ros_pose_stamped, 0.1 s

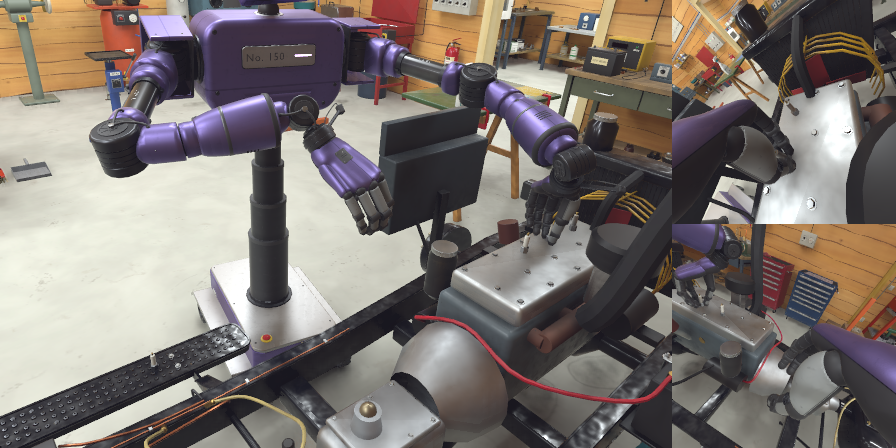R 714 35 1019, -5 30 -95, 96 27 3, 66, tips 26 36 218, 37 128 220, 7 128 219, -22 129 212, -48 132 191. L 866 649 893, -1 -2 -100, 70 -72 0, 9, tips 26 -63 217, 36 -97 219, 7 -101 220, -22 -94 212, -48 -97 191. Camera 1799 -674 1677, -77 43 -47, 46 88 5
right_pose: {position: {x: 0.7140, y: 0.0345, z: 1.0186}, orientation: {x: -0.593, y: -0.790, z: -0.107, w: 0.115}}
right_gripper: {position: 0.0657}
right_thumb: {thumb_x: 0.0263, thumb_y: 0.0360, thumb_z: 0.2179}
right_index: {index_x: 0.0366, index_y: 0.1279, index_z: 0.2197}
right_middle: {middle_x: 0.0068, middle_y: 0.1279, middle_z: 0.2193}
right_ring: {ring_x: -0.0218, ring_y: 0.1288, ring_z: 0.2125}
right_little: {little_x: -0.0477, little_y: 0.1321, little_z: 0.1912}
left_pose: {position: {x: 0.8657, y: 0.6489, z: 0.8931}, orientation: {x: 0.927, y: 0.375, z: -0.007, w: 0.005}}
left_gripper: {position: 0.0093}
left_thumb: {thumb_x: 0.0263, thumb_y: -0.0634, thumb_z: 0.2174}
left_index: {index_x: 0.0364, index_y: -0.0966, index_z: 0.2191}
left_middle: {middle_x: 0.0069, middle_y: -0.1011, middle_z: 0.2201}
left_ring: {ring_x: -0.0223, ring_y: -0.0940, ring_z: 0.2123}
left_little: {little_x: -0.0481, little_y: -0.0972, little_z: 0.1915}

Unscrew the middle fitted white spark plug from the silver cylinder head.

right_pose: {position: {x: 0.7133, y: 0.0340, z: 1.0191}, orientation: {x: -0.593, y: -0.790, z: -0.107, w: 0.115}}
right_gripper: {position: 0.0662}
right_thumb: {thumb_x: 0.0263, thumb_y: 0.0355, thumb_z: 0.2175}
right_index: {index_x: 0.0364, index_y: 0.1271, index_z: 0.2200}
right_middle: {middle_x: 0.0066, middle_y: 0.1278, middle_z: 0.2196}
right_little: {little_x: -0.0477, little_y: 0.1322, little_z: 0.1912}
left_pose: {position: {x: 0.8648, y: 0.6477, z: 0.8976}, orientation: {x: 0.923, y: 0.384, z: -0.006, w: 0.001}}
left_gripper: {position: 0.0000}
left_thumb: {thumb_x: 0.0266, thumb_y: -0.0832, thumb_z: 0.2111}
left_index: {index_x: 0.0355, index_y: -0.0859, index_z: 0.2152}
left_middle: {middle_x: 0.0069, middle_y: -0.0940, middle_z: 0.2164}
